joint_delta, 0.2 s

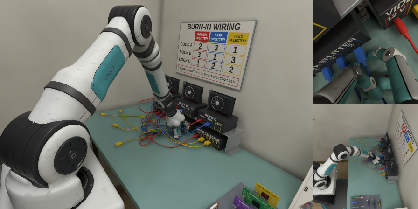R joints -29 45 97 -70 17 -87, 694 274 823, 58 1 -82, -82 -1 -58, 39, tips 0 28 100, 20 -6 147, 16 22 108, -16 22 108, -19 -6 147. Torso joints 633. Base. Camera 51 -343 1305, 56 75 -36, 81 -58 6

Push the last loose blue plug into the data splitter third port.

R498498504508500500499t500499500i500500500m500500500r500500500l500500500 B500500500
